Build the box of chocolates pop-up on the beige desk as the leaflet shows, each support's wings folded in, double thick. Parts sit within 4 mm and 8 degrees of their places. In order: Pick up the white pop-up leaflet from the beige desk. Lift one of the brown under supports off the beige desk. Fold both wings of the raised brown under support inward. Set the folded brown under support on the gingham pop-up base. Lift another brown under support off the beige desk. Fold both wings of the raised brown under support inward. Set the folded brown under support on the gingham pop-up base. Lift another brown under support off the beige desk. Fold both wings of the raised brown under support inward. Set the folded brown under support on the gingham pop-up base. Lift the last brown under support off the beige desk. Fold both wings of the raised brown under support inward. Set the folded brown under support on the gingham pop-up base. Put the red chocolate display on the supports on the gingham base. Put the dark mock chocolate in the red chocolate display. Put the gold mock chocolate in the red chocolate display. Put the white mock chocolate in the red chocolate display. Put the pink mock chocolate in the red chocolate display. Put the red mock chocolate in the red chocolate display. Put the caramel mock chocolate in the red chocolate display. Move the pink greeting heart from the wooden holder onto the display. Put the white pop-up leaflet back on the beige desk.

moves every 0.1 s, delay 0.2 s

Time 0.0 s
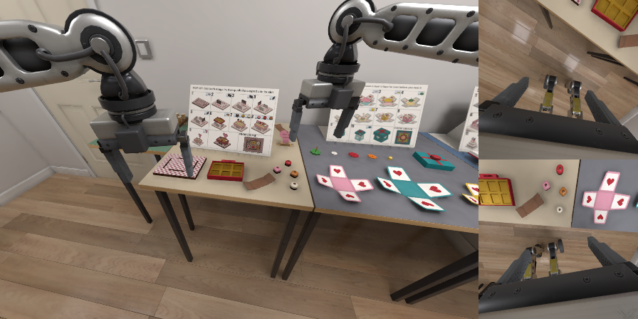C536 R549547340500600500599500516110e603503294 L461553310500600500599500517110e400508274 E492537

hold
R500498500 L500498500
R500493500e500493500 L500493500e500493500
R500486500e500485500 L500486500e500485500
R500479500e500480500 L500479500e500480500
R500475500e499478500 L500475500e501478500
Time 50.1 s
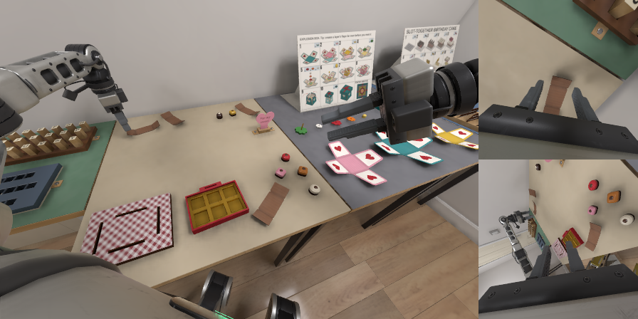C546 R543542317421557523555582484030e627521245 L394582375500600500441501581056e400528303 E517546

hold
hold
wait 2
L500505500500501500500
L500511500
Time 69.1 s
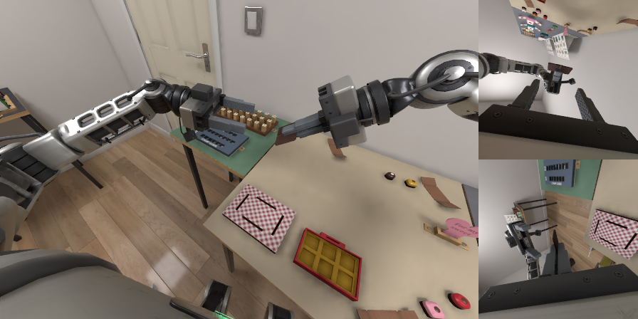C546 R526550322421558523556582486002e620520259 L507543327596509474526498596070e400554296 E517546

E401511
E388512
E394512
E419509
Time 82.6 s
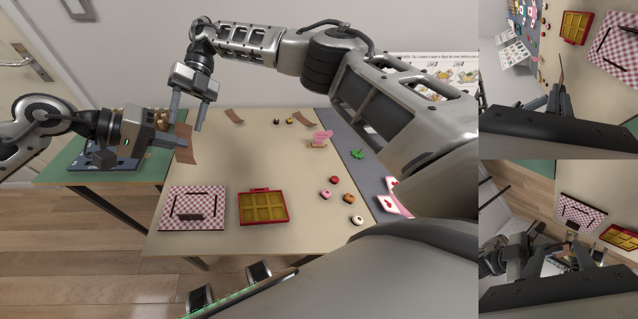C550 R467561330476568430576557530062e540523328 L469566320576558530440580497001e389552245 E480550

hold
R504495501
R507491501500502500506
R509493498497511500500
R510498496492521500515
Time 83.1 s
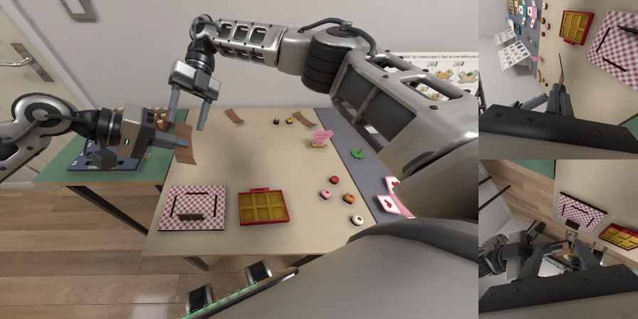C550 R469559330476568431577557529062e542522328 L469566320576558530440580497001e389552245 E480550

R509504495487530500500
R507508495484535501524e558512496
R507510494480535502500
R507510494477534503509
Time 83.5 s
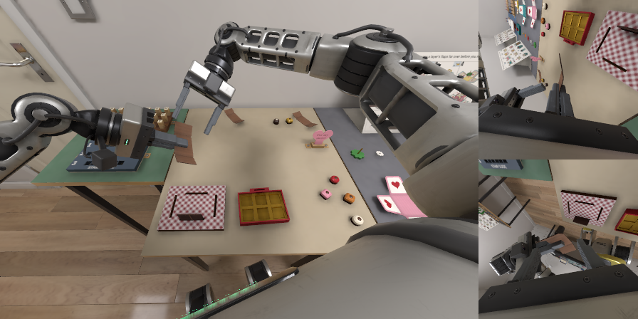C550 R472560328453559434581558494085e558525329 L469566320576558530440580497001e389552245 E480550

R507510495475533504500
R507509496473531505510
R508509496471528507500
R508510497471525508505
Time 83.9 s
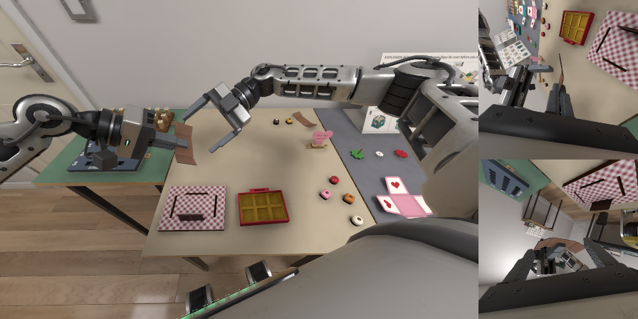C550 R475564326421536450561548437105e581533324 L469567320576558530440580497001e389552245 E480550

R502514496475520508500
R493517494481515507500e506525488
R481515491490508504500
R472510489497502501500
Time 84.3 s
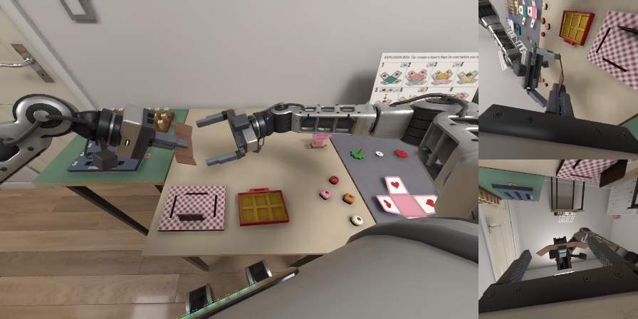C550 R477570324405511471530520407110e594545316 L469567320576558530440580497001e389553245 E480550

R472502490
R479496493
R489495496
hold
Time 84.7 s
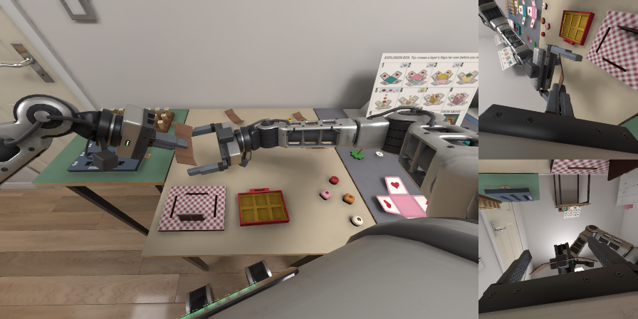C550 R466573320403507475526515405110e588551317 L469567320576558530440580497001e389553245 E480550

hold
hold
R505493500
R509486500500500500488
R510482500
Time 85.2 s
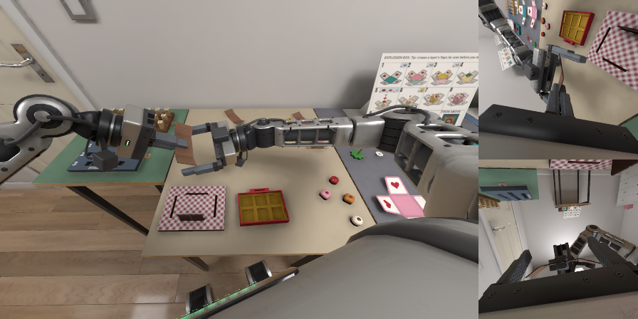C550 R465572319403507475526515405110e586551318 L469567320576558530440580497001e389553245 E480550

R508481499500500501475 L500500500
R506482499
R505483499500500500482
R504487499
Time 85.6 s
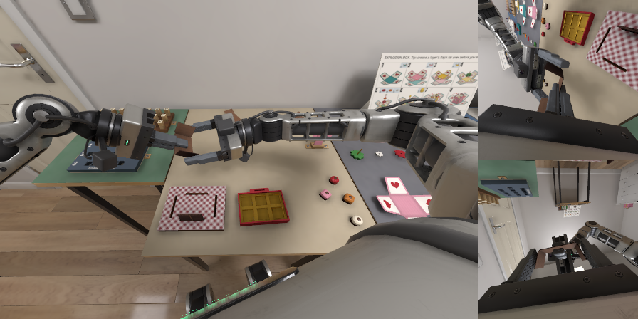C550 R469564319403507475526516405080e591546317 L469567320576558530440580497001e389553245 E480550

R502491499500500500490
R500496499
R498498500 L500500500500500500533
hold
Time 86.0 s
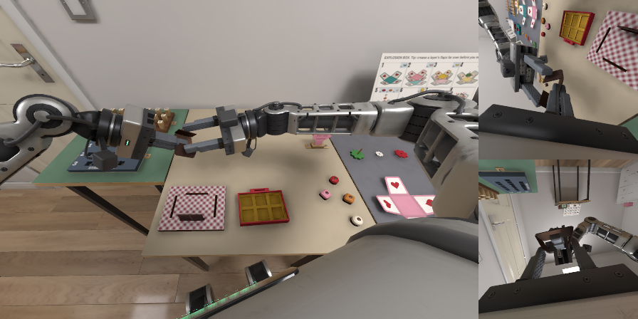C550 R470559319403507475526516405052e593543317 L469567320576558530440580497001e389553245 E480550

hold
hold
L501499500
L505494500
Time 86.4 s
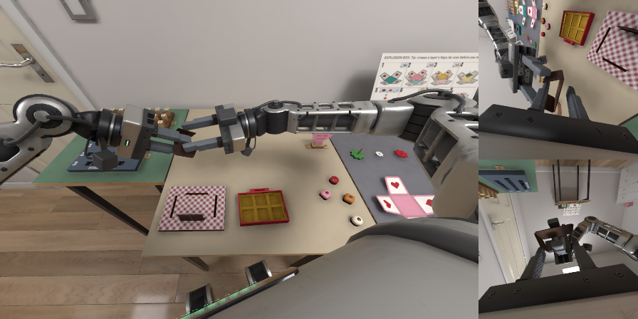C550 R470559319403507475526516405052e592543317 L469567320576558530440580497034e389553245 E480550

R500500500500500500490 L508489500
R501500500500500500490 L506491500
R502501500500500500488
hold
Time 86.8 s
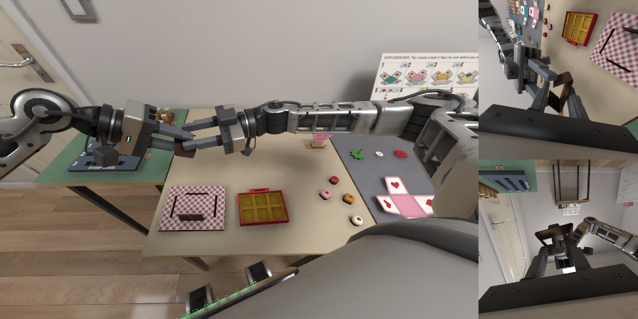C550 R470559319403507475526516405042e592543317 L472564320576558530440580497034e389551247 E480550

hold
hold
L500500500500500500466
hold
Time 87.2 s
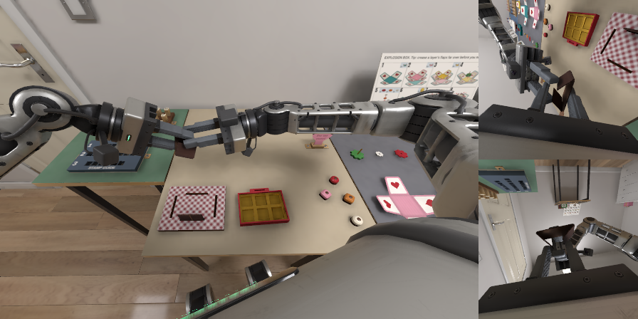C550 R470559319403507475526516405030e593543317 L472564320576558530440580497034e389551247 E480550

hold
hold
R501500500500500500520
R505499501
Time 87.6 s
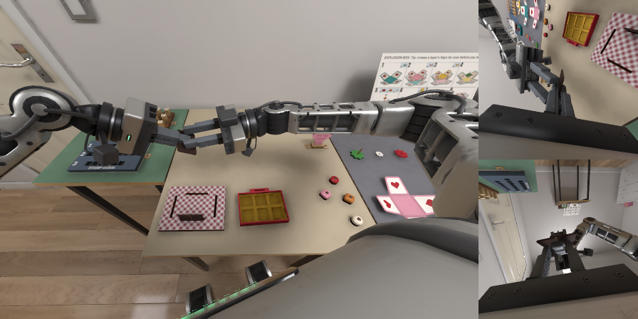C550 R470559319403507475526515405030e593543317 L472564320576558530440580497002e389551247 E480550

R510498502500500500522
R514498503
R515500503
R509500503
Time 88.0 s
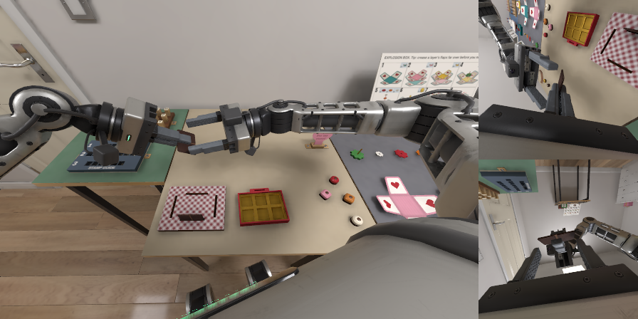C550 R473559319403507475526516405070e594543316 L472564320576558530440580497002e389551247 E480550

R503500501
hold
hold
hold
hold
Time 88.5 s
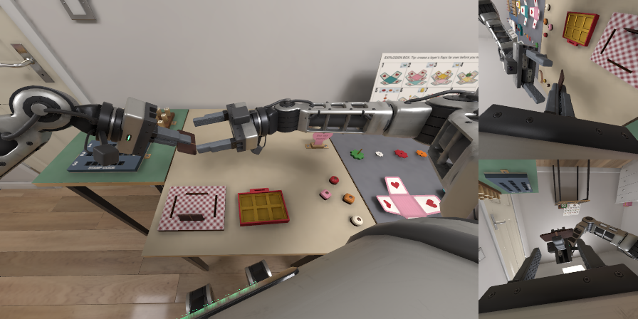C550 R476559320403507475526515405070e598542314 L472564320576558530440580497002e389551247 E480550

hold
R508500502e504494498 L500504499495497502500
R518499505 L500509498489492504500
R528500513499502498500 L500515496481486508500
R533504521497504494497 L498521494474480511500
R528512534494508488500 L497525493471475514500
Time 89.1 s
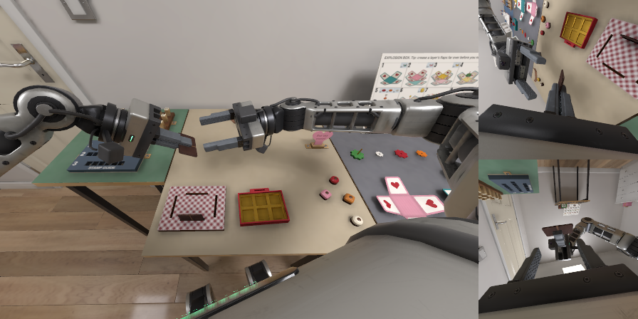C550 R481558322403507475525515404070e600540312 L472566319571564529438576483002e389550248 E480550

R518520544491512482500 L497526492471472515500
R511525552490517479500 L496525492474469516500
R507527556489520478497 L496525492477467518500
R506528557489522478500 L496524492479466519500
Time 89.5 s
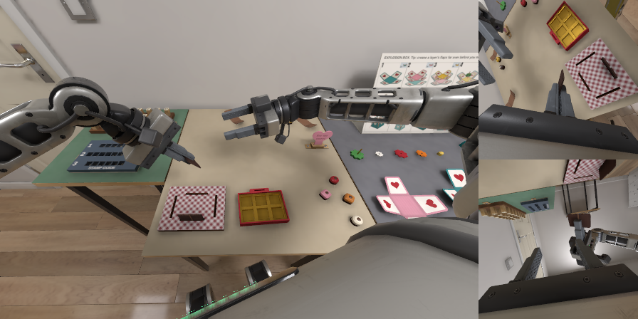C550 R491565338404526488513502401067e605534309 L471577316547586519442546432002e392544256 E480550

R507529558489524479500 L496524492482465519500
R508528558490525480500e463460523 L496525492487467518500
R508527557491526481496 L496526493490471517500
R509526558493528481500e447464520 L497529495494479512500
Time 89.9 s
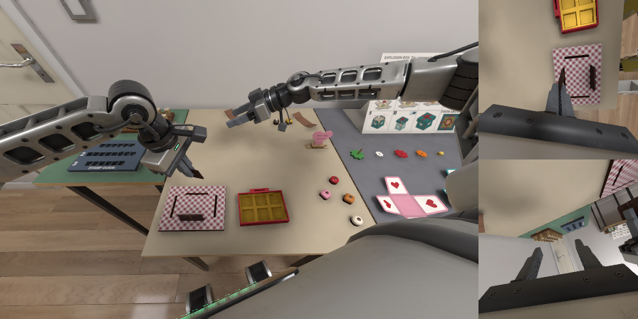C550 R494577363417555511478487403064e597524317 L469588312514599507478510403002e400541267 E480550

R510527557494528482500e444477517 L499530497497488507500
R510526556496529484500e439487515 L500525499499495503500
R509526553498528486497e439500513 L500517500
R507527542499523489500e449514510 L500509500
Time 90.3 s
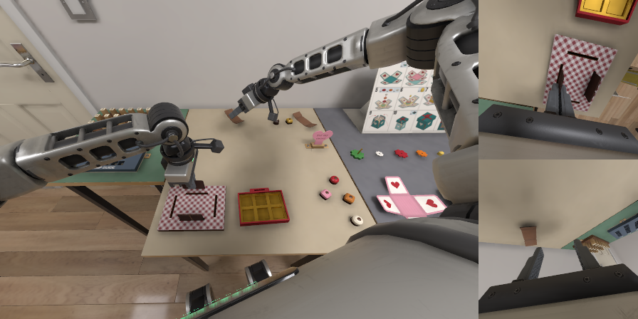C550 R497588388444576533439490421060e575510325 L468600311498600500504500400002e408543272 E480550

R505529529499517492500e462523507
R502525515500510496500e478521504
R500519504
R500511500
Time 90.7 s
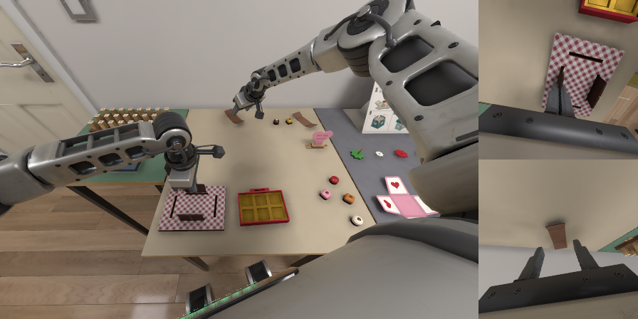C550 R500599405468583546418500443057e554515329 L468603311497600500504500400002e408546272 E480550

hold
R499502499499500500500
hold
hold
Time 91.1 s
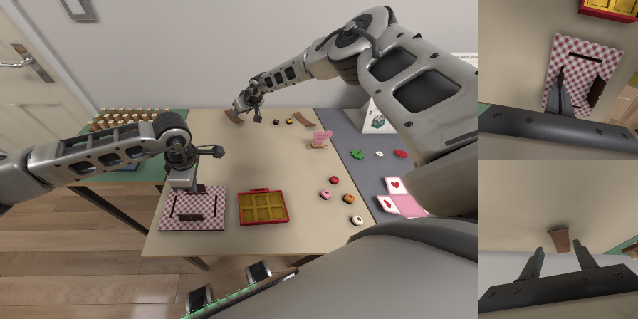C550 R500602405469583547417500445057e552519329 L468603311498600500504500400002e408546272 E480550

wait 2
L500503500
L500508500
L500512499
L500513500
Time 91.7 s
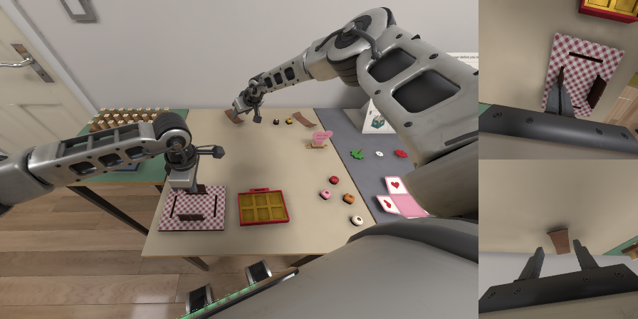C550 R500603405469583546417500445057e552519329 L468605311498600500504500400002e408546272 E480550

L500511500
L500508500
hold
hold
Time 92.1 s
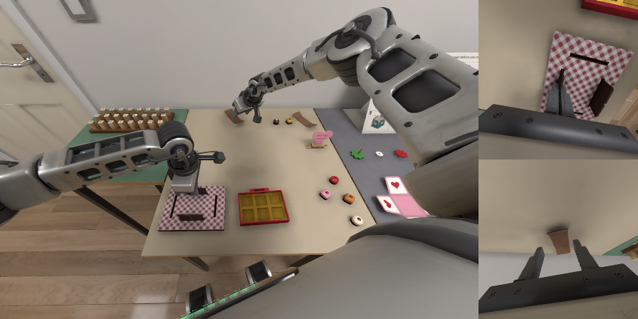C550 R500603405469583546417500445057e552519329 L468608311498600500504500400002e409548272 E480550

hold
L500505500
L500506500
L500508500
L500510500
L500511499
L500512499
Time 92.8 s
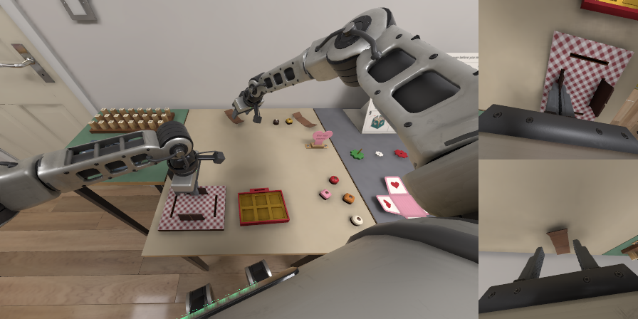C549 R500602405469583546417500445057e552519330 L468608311499600500504500400002e409548272 E480550

hold
hold
L500512499499500502516
hold
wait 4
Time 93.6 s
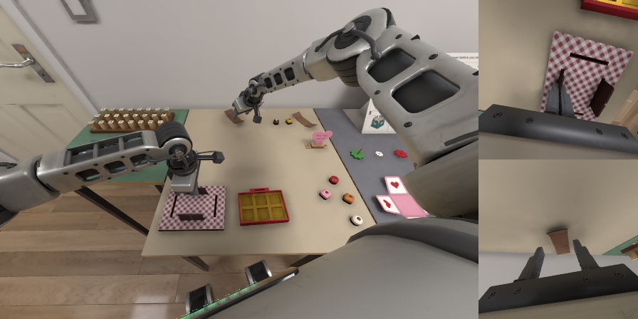C549 R500602405469583546417500445057e552519330 L468609311499600500504500400002e408549271 E480550

L500504501
hold
L500501501
L500496501
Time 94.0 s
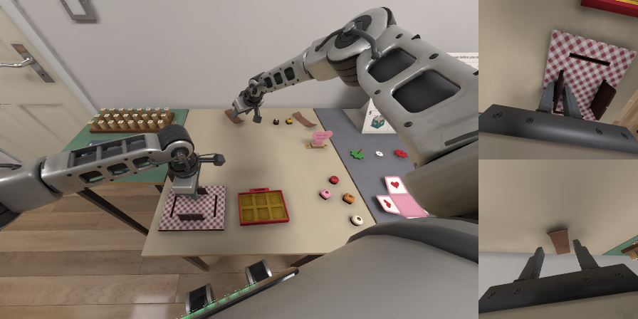C549 R500602405469583546417500445057e552519330 L468610310498600500504500400018e409549271 E480550

L500485501
L500471501501501499500
L498464501502506495500
R500500500 L495462501504514490500
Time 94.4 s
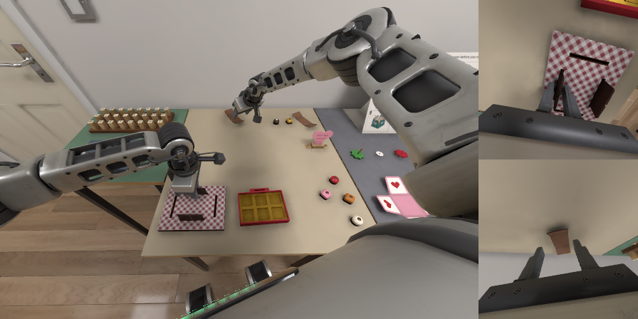C550 R500603405469583546417500445057e552519329 L468608310498600500504500400018e409548272 E480550

L493462502508522485504
L492461503512528481500
L491461503516531479500
L490461503519532479500
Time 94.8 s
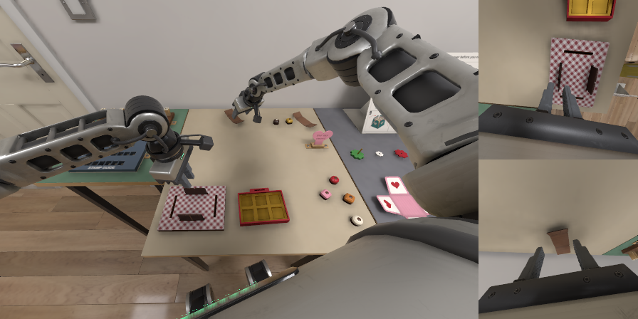C550 R500602405469583546417500445057e552519329 L466589311516598508480511403022e397541263 E480550

L490461503522531481505
L490460503525529482500
L490460502527527483500
L490461502528524484500
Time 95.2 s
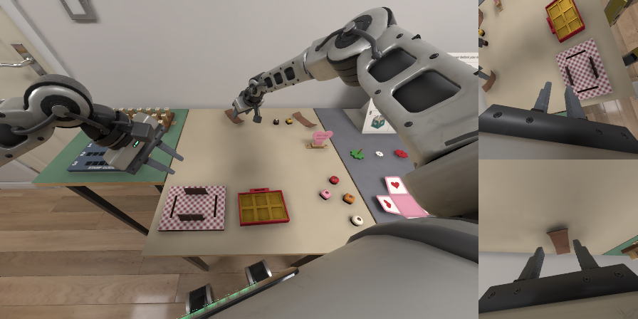C550 R500602405469583546417500445057e552519329 L462574312546587519451543424027e388542251 E480550

L491467502524519487503
L494477502518512491500
L497487501511507495500
hold
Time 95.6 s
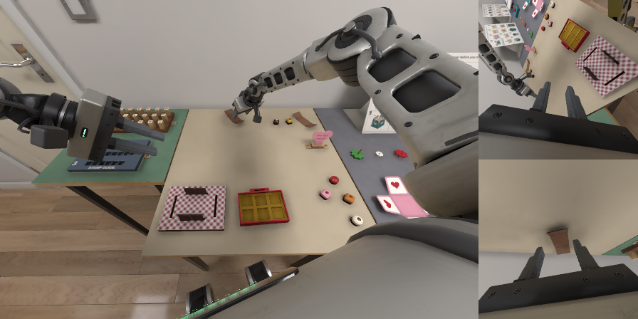C550 R500602405469583546417500445057e552519329 L458558313571564529445577468030e383544238 E480550

hold
L500501500500500500500
L500500500
hold
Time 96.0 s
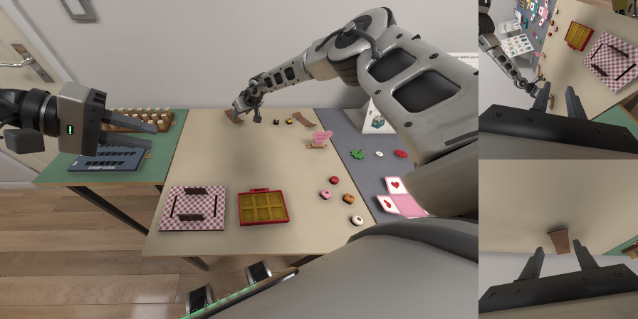C550 R500603405469583546417500445057e552519329 L457554313576558530446582479030e383546236 E480550

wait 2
R498505500500501500500
R497510499
R497516499e498514501
R499518500e501518501
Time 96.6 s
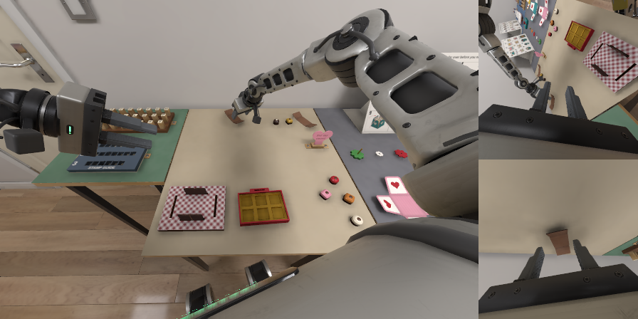C550 R499604405469583546416500445057e551519329 L457554313576558530446582479030e383546236 E480550

R501516500500501500500e501515501
R500510501e500510500
R500505500e500505500 Le499498500
R500501500500500500484e501502500
